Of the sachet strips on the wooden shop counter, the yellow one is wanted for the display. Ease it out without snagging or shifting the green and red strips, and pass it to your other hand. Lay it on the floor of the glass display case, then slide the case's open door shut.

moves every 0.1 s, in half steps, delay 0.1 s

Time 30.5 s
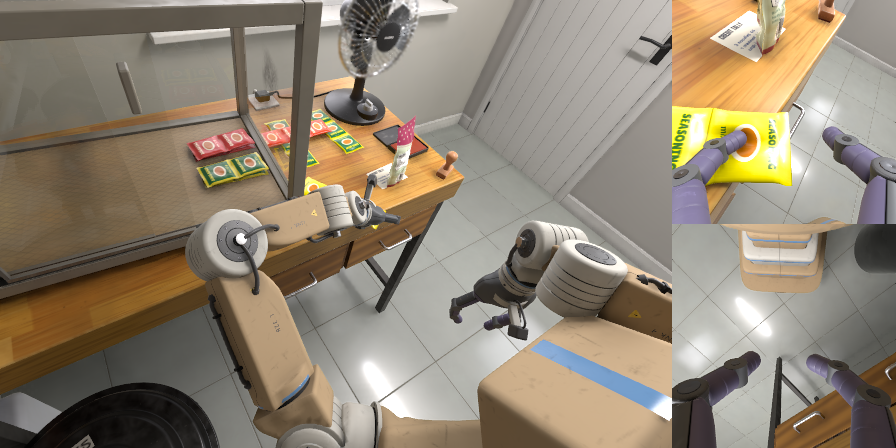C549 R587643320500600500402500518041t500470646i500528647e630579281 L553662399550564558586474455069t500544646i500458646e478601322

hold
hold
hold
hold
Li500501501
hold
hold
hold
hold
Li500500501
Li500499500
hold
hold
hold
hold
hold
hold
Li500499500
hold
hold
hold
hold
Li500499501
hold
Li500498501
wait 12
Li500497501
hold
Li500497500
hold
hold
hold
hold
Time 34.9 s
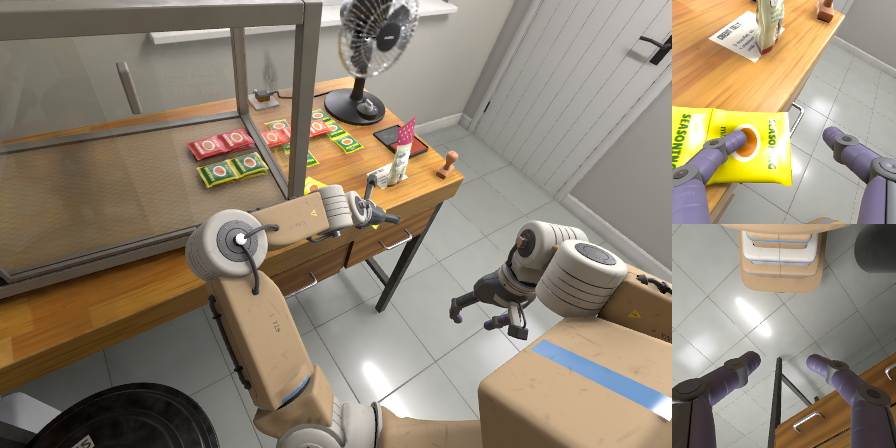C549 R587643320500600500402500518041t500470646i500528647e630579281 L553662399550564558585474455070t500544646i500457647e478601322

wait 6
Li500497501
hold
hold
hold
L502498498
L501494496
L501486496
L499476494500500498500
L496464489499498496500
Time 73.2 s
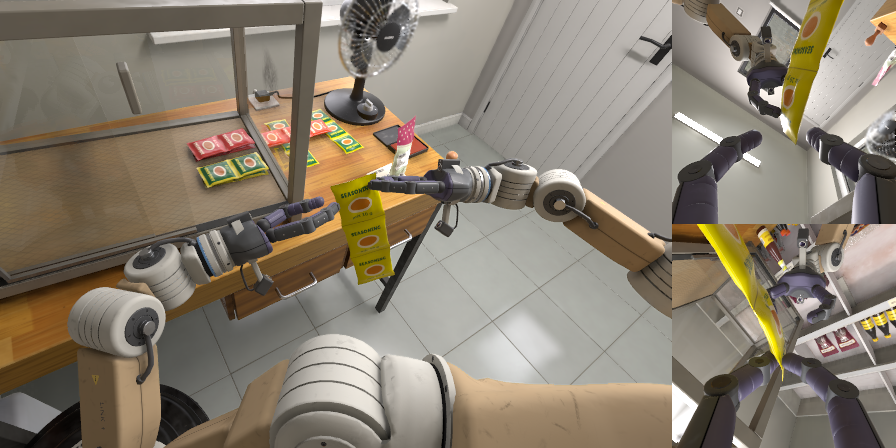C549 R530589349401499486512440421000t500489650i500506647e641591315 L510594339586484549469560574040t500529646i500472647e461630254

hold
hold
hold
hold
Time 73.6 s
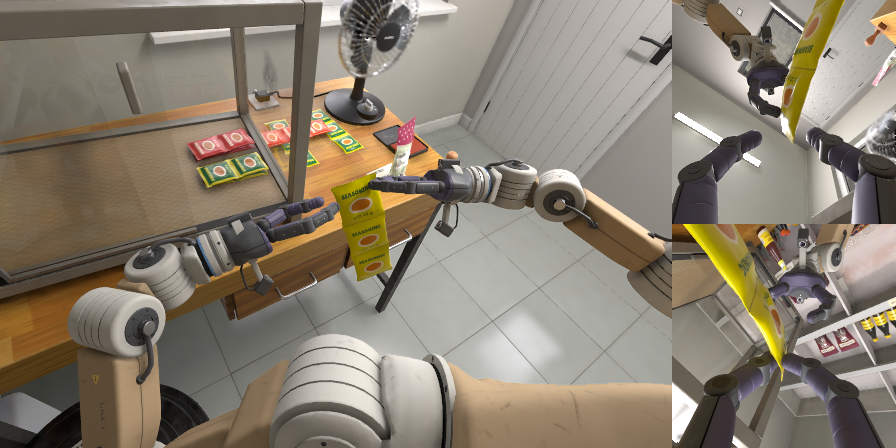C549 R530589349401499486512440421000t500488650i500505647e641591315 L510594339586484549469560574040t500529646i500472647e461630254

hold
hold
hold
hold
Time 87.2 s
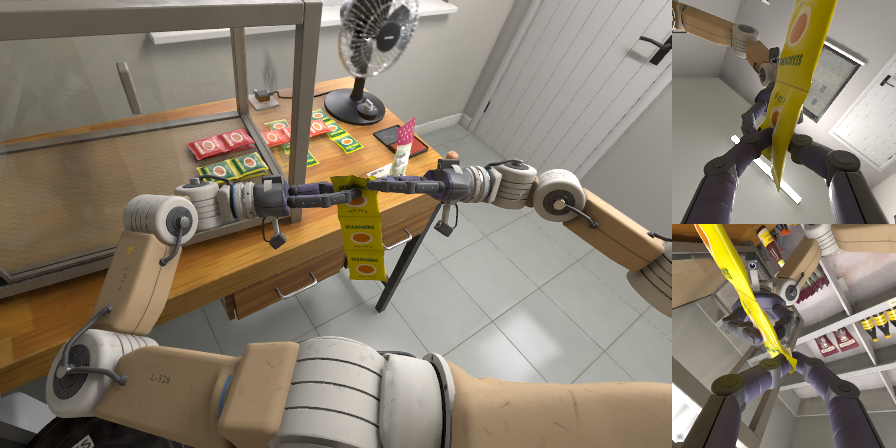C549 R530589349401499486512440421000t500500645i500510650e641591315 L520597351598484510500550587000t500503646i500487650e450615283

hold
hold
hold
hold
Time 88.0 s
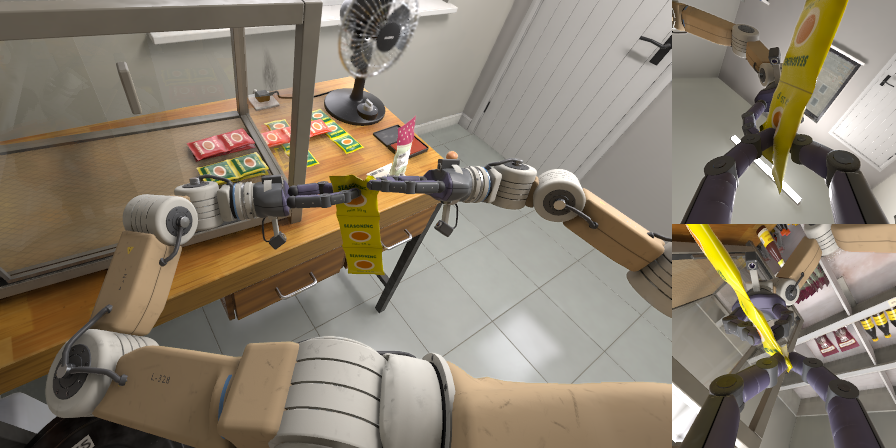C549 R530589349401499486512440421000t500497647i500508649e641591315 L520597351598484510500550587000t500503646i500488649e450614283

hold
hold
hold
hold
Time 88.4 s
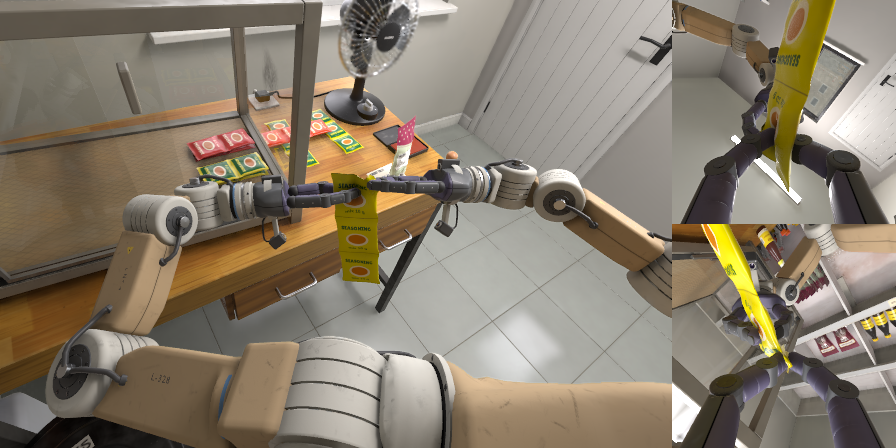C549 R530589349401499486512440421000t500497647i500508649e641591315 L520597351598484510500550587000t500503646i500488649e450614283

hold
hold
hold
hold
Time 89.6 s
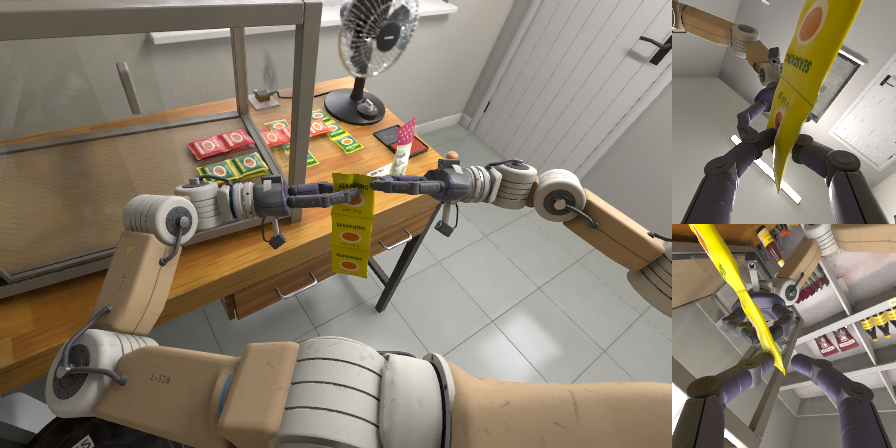C549 R530589349401499486512440421022t500479646i500518646e641591315 L520597351598484510500550587000t500503646i500488649e450614283

hold
Rt500500501 Lt500490495i500522490
Rt500497500i500505500
Rt500497500
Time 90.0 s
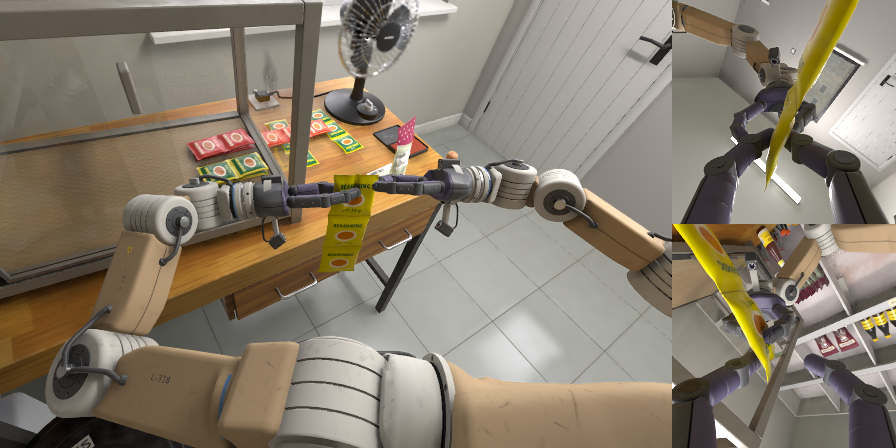C549 R530589349401499486512440421037t500472646i500526647e641591315 L520597351598484510500550587000t500503646i500488650e450614283

hold
hold
hold
R505498497
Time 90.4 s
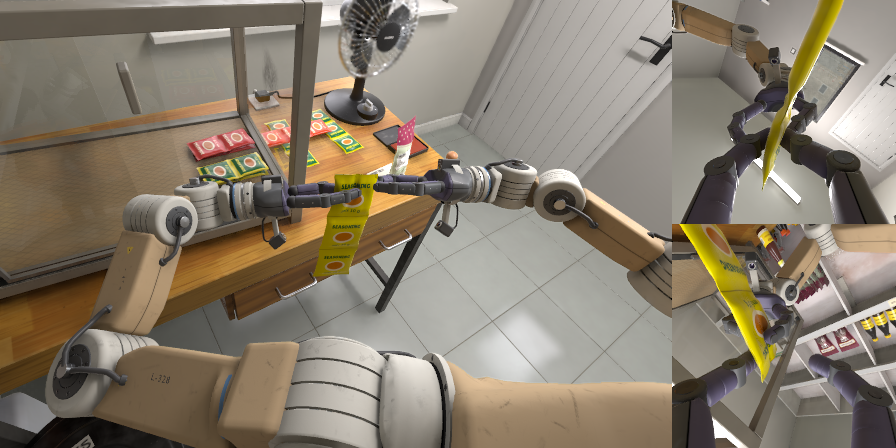C549 R530589349401499486512440421045t500469646i500531647e641591315 L520597351598484510500550587000t500502646i500487650e450614283

R512498498
R522498498
R535496499
R549496500 L502496498
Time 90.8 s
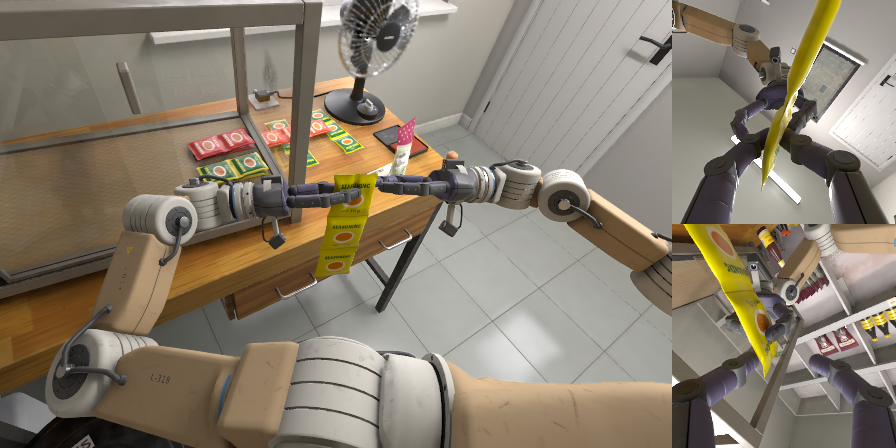C549 R533589349401499486512440421045t500469646i500531647e643591315 L520597351598484510500550587000t500502645i500487650e450614283

R561496498 L498496500500498500500
R574494491 L492494502500494500500
R580492482 L485494505500488500500
R587492474 L479494508500484500500
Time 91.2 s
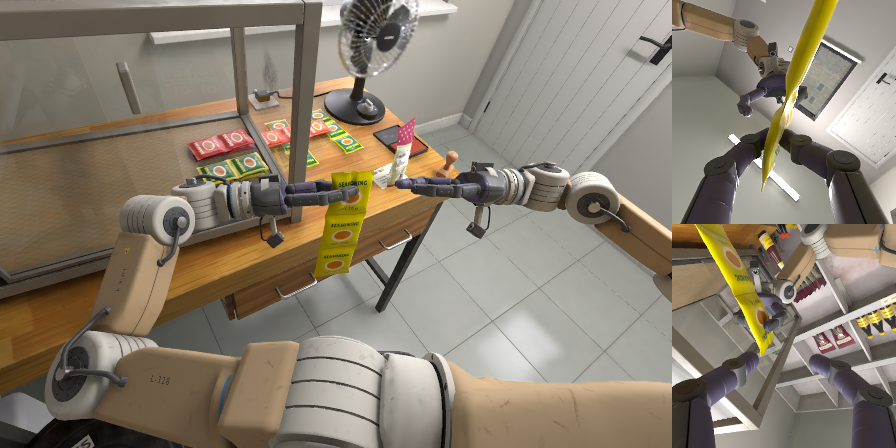C549 R546589349401499486511440421045t500469646i500531647e655593315 L519596352598484513497550587000t500502645i500487650e450615283

R592490469 L472492514500478500500
R587490466 L467490519500474500500
R573490469 L460490523498470498500
R552494477 L454490526498466498500
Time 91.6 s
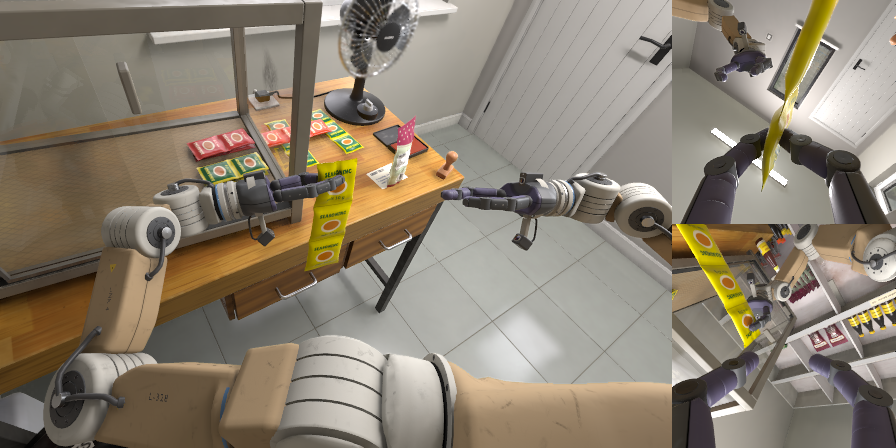C549 R564587343401499487511440421045t500469646i500531647e673596311 L512595356594484529483550585000t500502645i500487650e450617278

R532494485 L450490527498462500500
R517496492 L446490527498462500500
L446488525498462500500
L448488525498462500500
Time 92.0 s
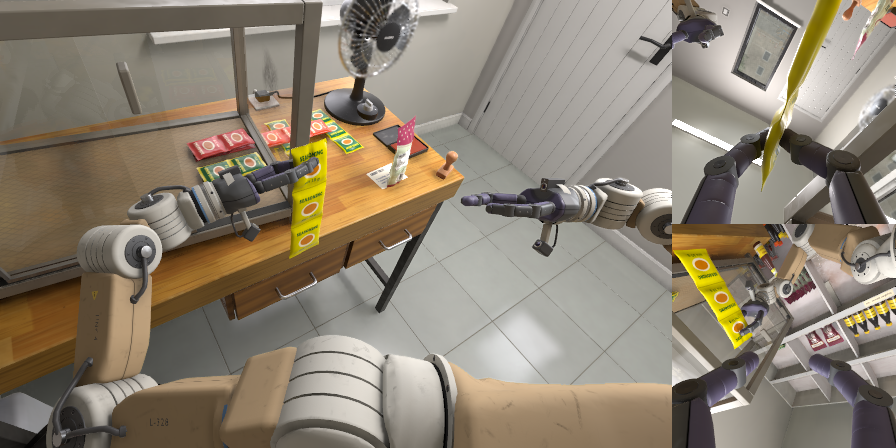C549 R570587341401499486512440421045t500469646i500531647e680597308 L501594363584484553461551577000t500502645i500487650e452621272

L448488525498460500500
L450488527498460500500
L450488527498460500500
L451490529496462501500
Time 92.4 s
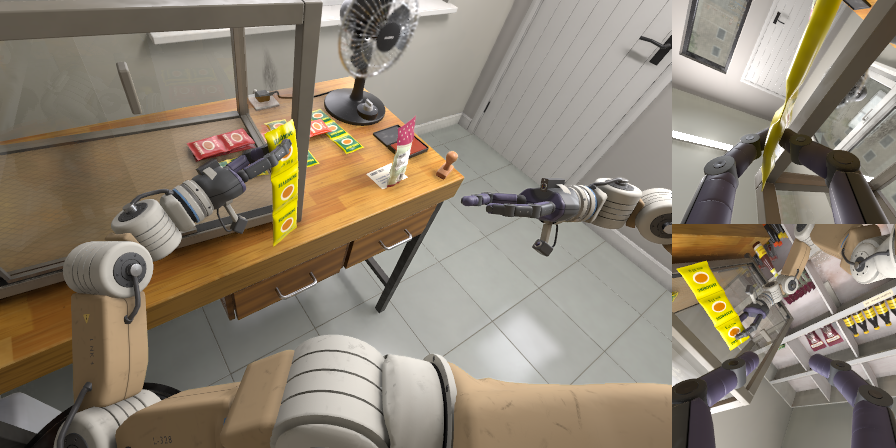C549 R570587341401499486512440421045t500469646i500531647e680597308 L489592370565486574441552562000t500502645i500487650e454624267

L453490530496462501500
L454488532496462501500
L458488533494462501500
L460488535494462499500
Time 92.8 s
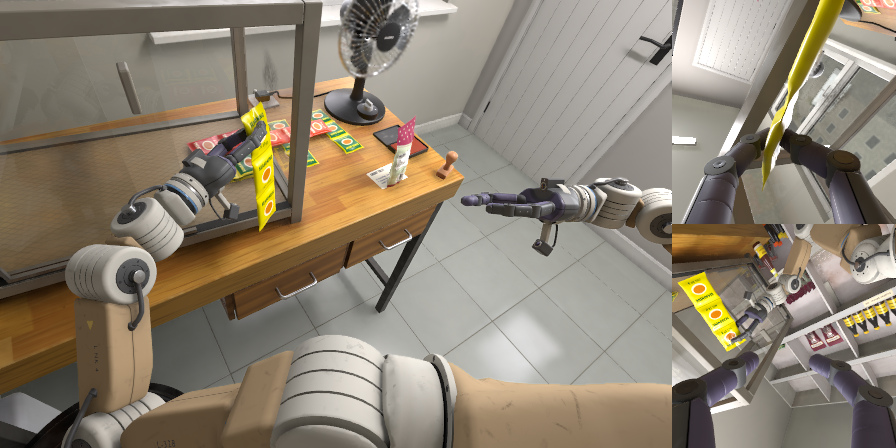C549 R570587341401499486512440421045t500469646i500531647e680597308 L478591378543489590427553542000t500502645i500487650e456626267

L463488536494460499500
L467488537492462502500
L467488539490462502500
L467488539492462500500
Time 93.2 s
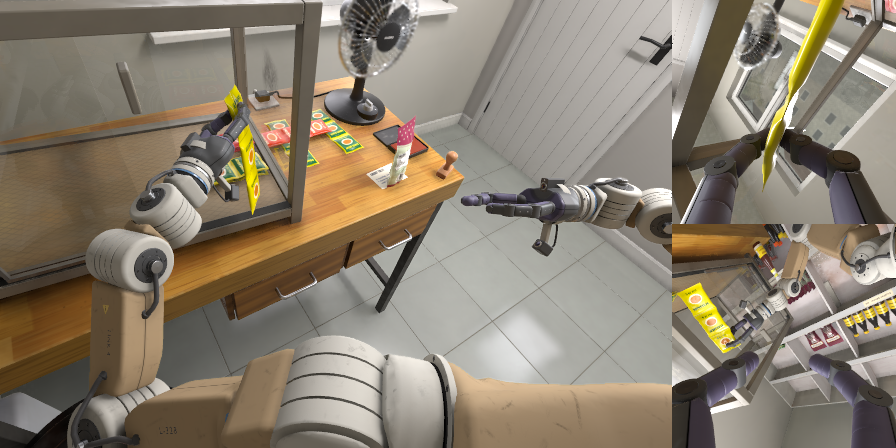C549 R570587341401499486512440421045t500469646i500531647e680597308 L469589386517494598418555518000t500502645i500487650e455626271

L467488539491462498500
L468490535489462498500
L466488534489462498500
L466488532489464498500
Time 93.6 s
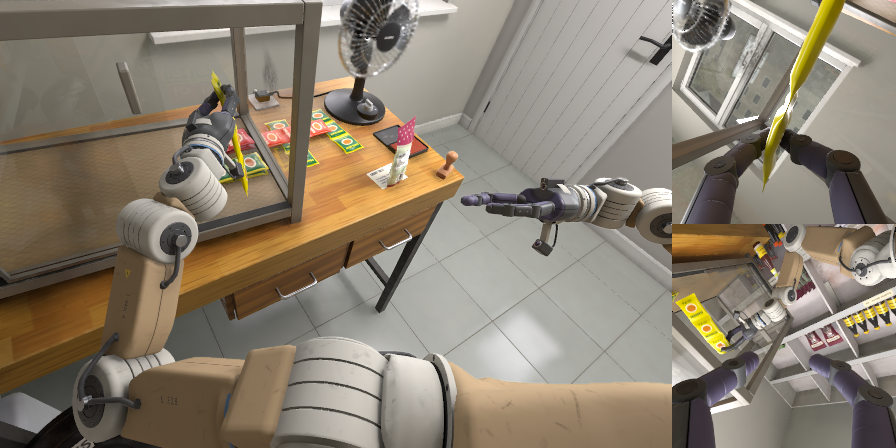C549 R570587341401499486512440421045t500469646i500531647e680597308 L461588395489501599418556491000t500502645i500487650e454622280

L463490528489464498500
L460490525489464496500
L458490523489464494500
L455492519489464494500
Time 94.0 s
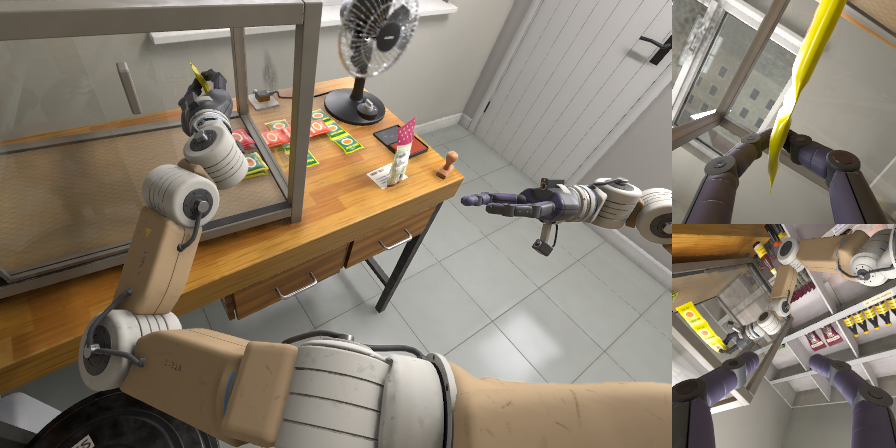C549 R570587341401499486512440421045t500469646i500531647e680597308 L451586402464509593425556465000t500502645i500488650e453616292

L452494516488464492500
L449494512490464492500i500521490
L453498510492464489500
L451502508492464489500
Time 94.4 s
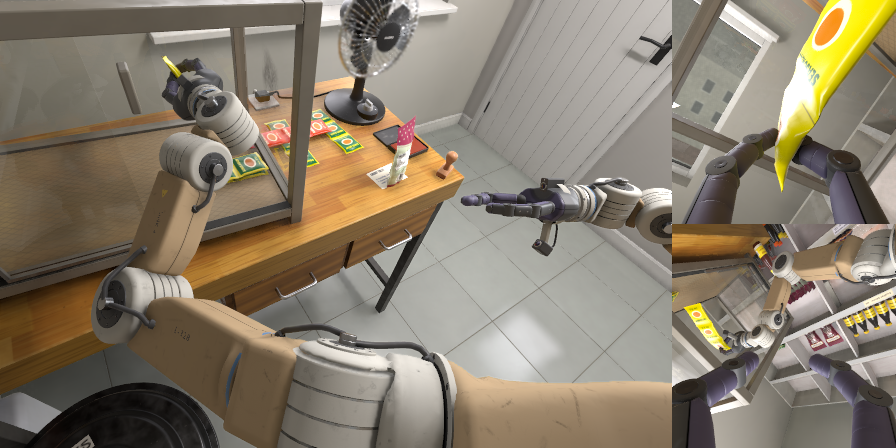C549 R570587341401499486512440421045t500469646i500531647e680597308 L440587406442519579440556443000t500502645i500488650e455609302

L453504508491466487500
L455508507493466485500
L461512508497466484500
L465516509499468484500
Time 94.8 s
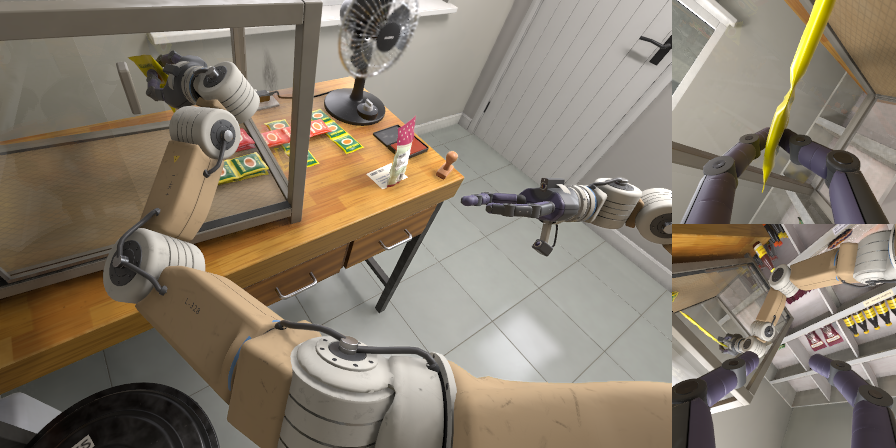C549 R570587341401499486512440421045t500469646i500531647e680597308 L429589408426530561463558427000t500501645i500485651e458601311

L471518508498468482500
L479520508500470482500
L486520509504470481500
L492522510506470480500
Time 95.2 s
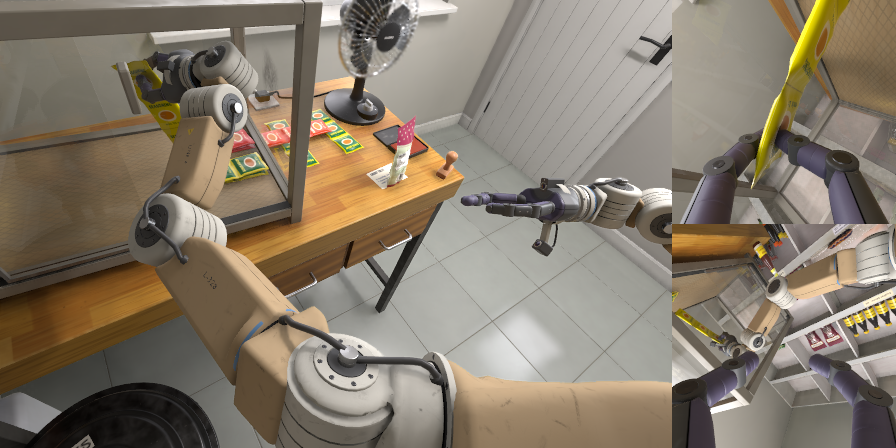C549 R570587341401499486512440421045t500469646i500531647e680597308 L422594410419540542489561421000t500498643i500484651e464595320

L498520509507472482500i500526488
L504516507505476485500
L505514505505482485500
L507510503505484487500
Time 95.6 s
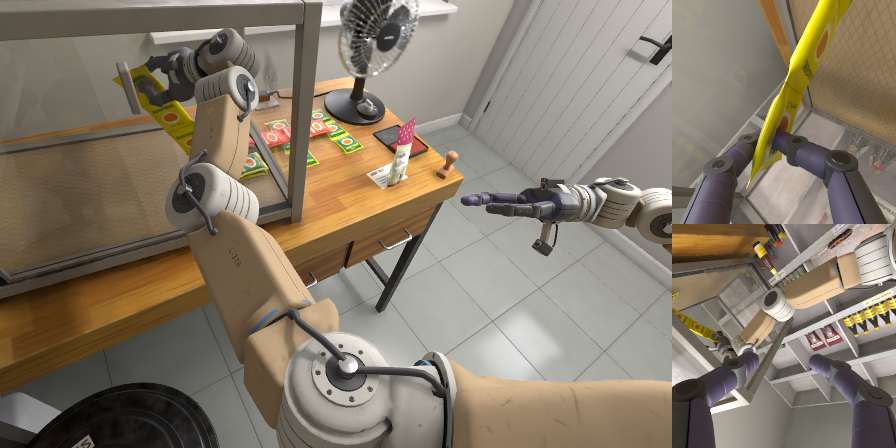C549 R570587341401499486512440421045t500469646i500531647e680597308 L421599413418550528512564424000t500497642i500483651e473589329

L506506501504488491500
L506502499503492495500
L505500495
L505498493
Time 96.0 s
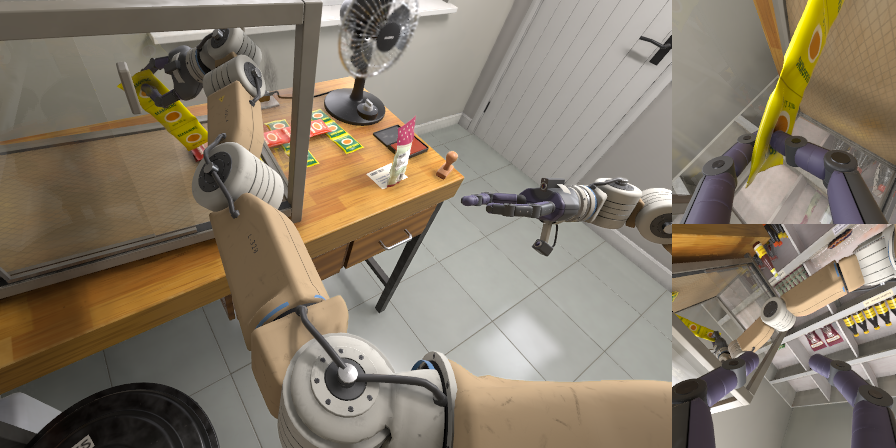C549 R570587341401499486512440421045t500469646i500531647e680597308 L422601414419554523522564427000t500495641i500483652e481583334

hold
hold
hold
hold
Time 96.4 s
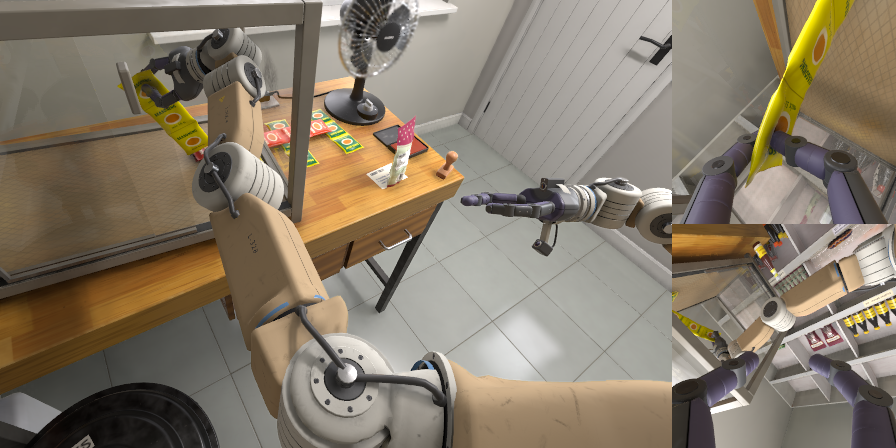C549 R570587341401499486512440421045t500469646i500531647e680597308 L422602414419554523522564427000t500495641i500483652e481583334

hold
L504496491
L504496489t500499501
hold
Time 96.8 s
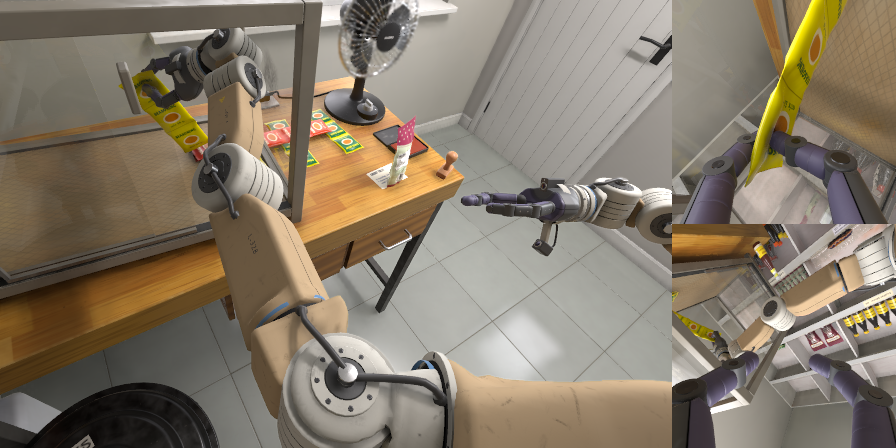C549 R570587341401499486512440421045t500469646i500531647e680597308 L422602414419554523522565427000t500495641i500483652e481583334

hold
hold
hold
hold
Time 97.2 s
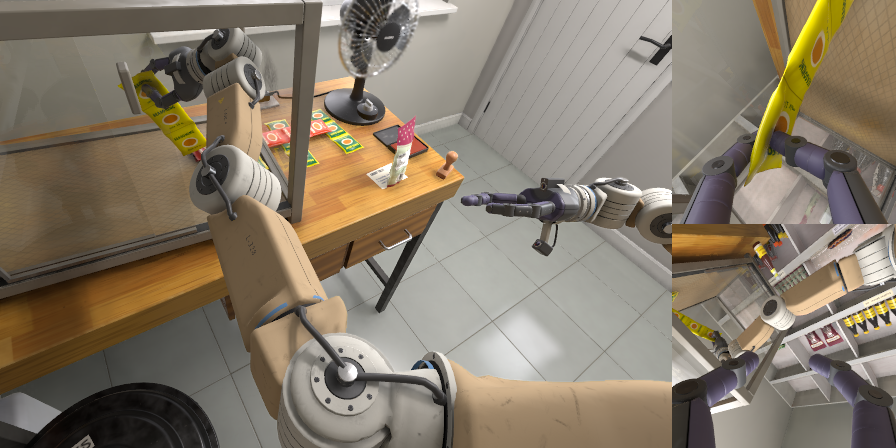C549 R570587341401499486512440421045t500469646i500531647e680597308 L422602413419554523522564427000t500495641i500482652e480584333

hold
hold
hold
hold
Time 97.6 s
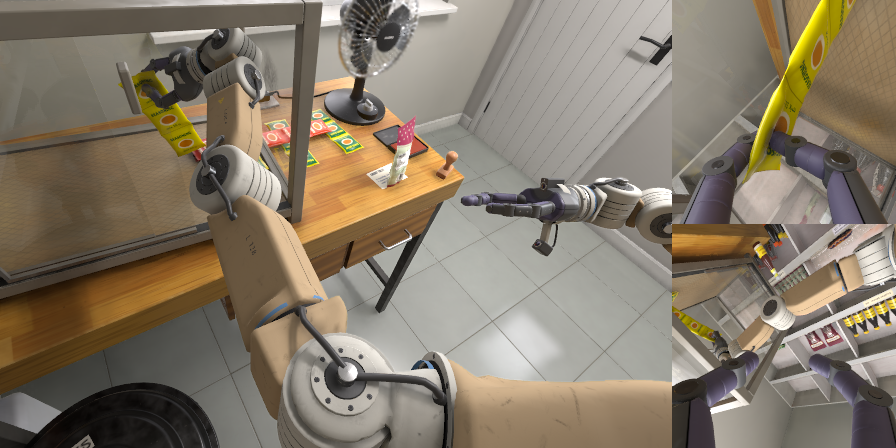C549 R570587341401499486512440421045t500469646i500531647e680597308 L422602413419554523522564427000t500494641i500482652e480584333

hold
hold
hold
hold
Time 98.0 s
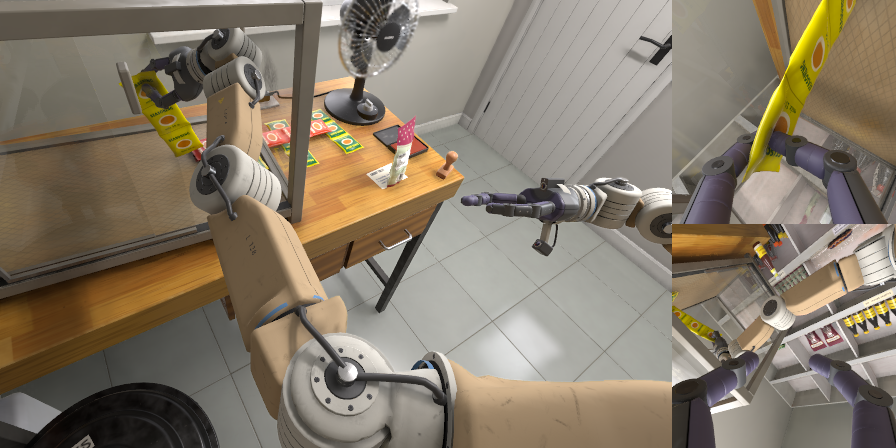C549 R570587341401499486512440421045t500469646i500531647e680597308 L422602413419554523522564427000t500494640i500482652e480584333

hold
hold
Lt500499501i500528487
hold
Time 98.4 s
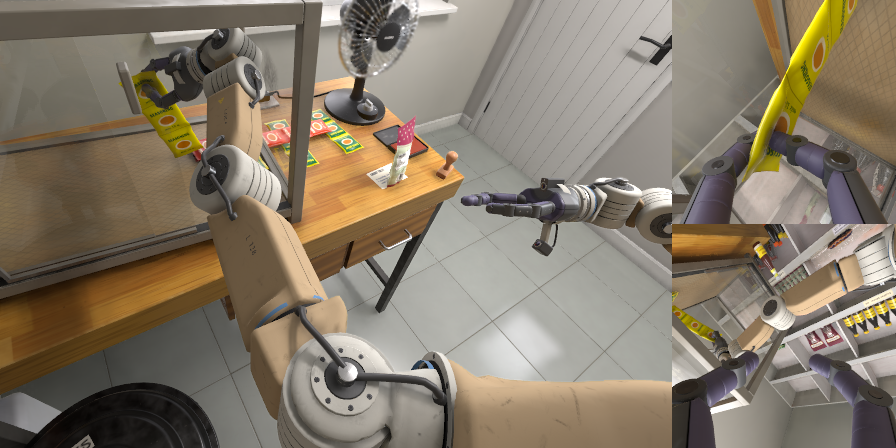C549 R570587341401499486512440421045t500469646i500531647e680597308 L422602413419554523522564427000t500494641i500482652e480584333

hold
hold
hold
hold
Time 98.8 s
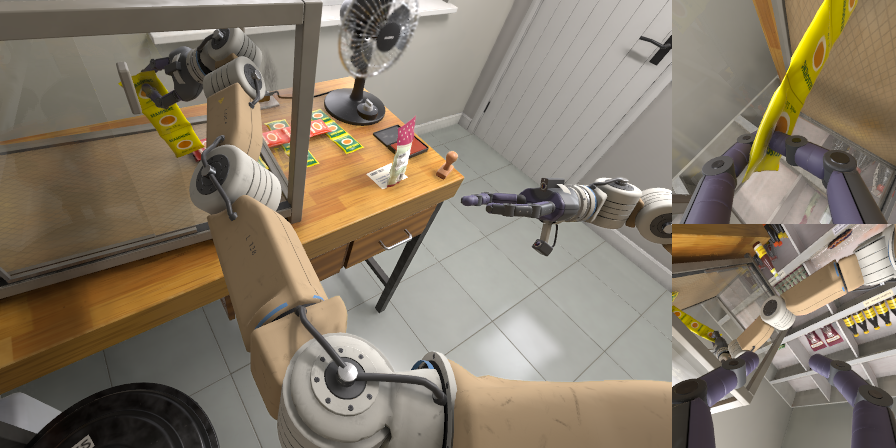C549 R570587341401499486512440421045t500469646i500531647e680597308 L422602413419554523522564427000t500494640i500482652e480584333

hold
hold
hold
hold
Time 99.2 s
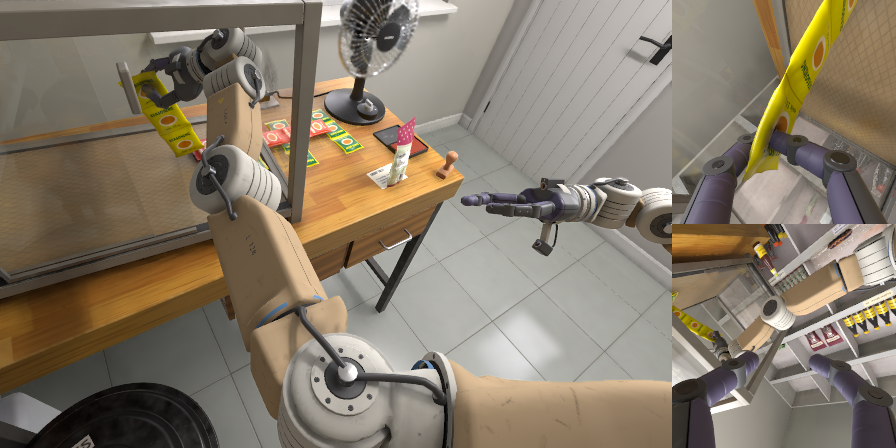C549 R570587341401499486512440421045t500469646i500531647e680597308 L422602413419554523522564427000t500495641i500483652e480584333

hold
hold
hold
hold
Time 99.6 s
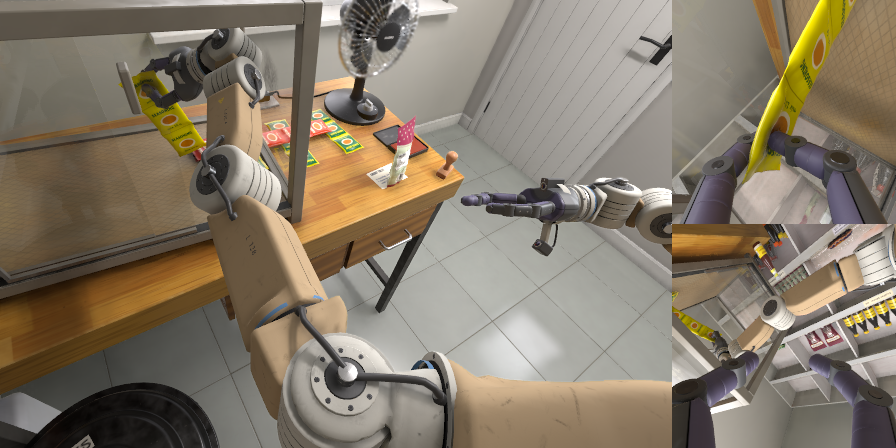C549 R570587341401499486512440421045t500469646i500531647e680597308 L422602413419554523522564427000t500494641i500483652e480584333

hold
hold
hold
hold
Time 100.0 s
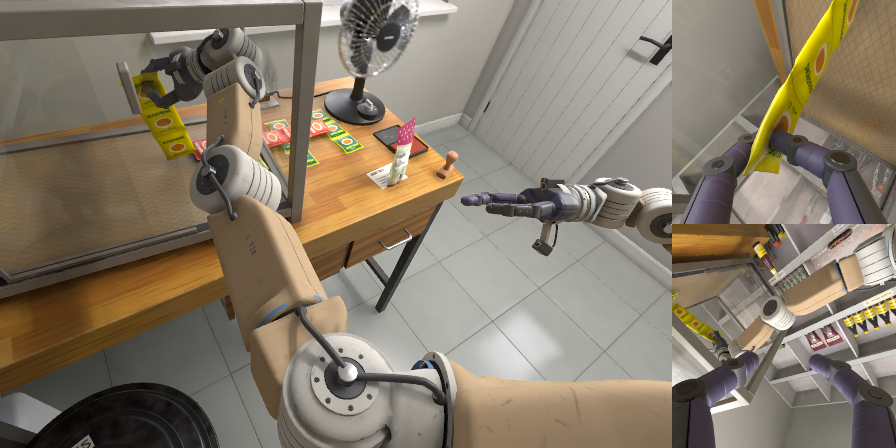C549 R570587341401499486512440421045t500469646i500531647e680597308 L422602413419554523522564427000t500496642i500484651e480584333

hold
hold
hold
hold
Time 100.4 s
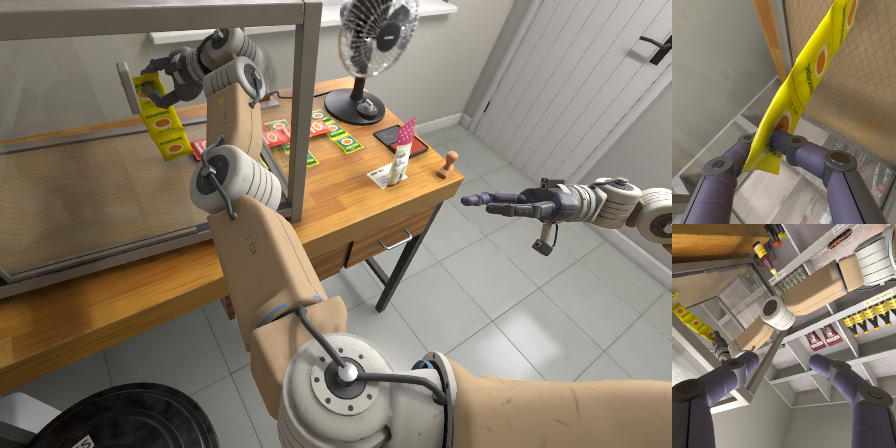C549 R570587341401499486512440421045t500469646i500531647e680597308 L422602413419554523522564427000t500497643i500484651e480584333

hold
hold
Li500525489
Lt500493497
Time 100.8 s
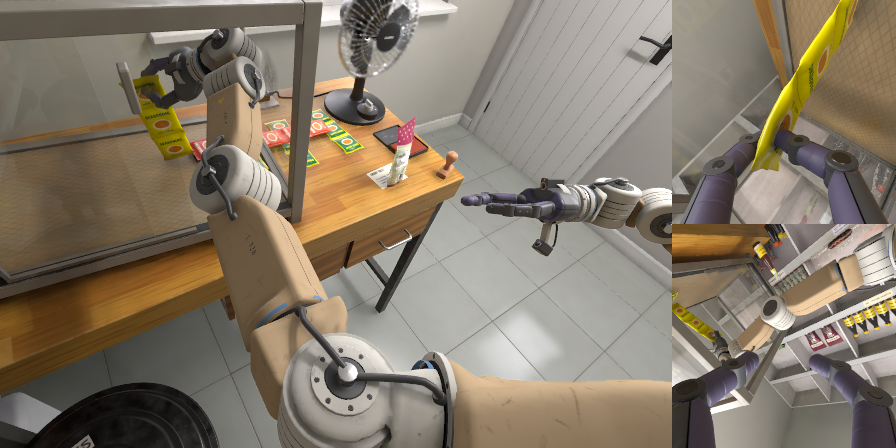C549 R570587341401499486512440421045t500469646i500531647e680597308 L422602413419554523522564427000t500499644i500486650e480584333

hold
hold
hold
hold
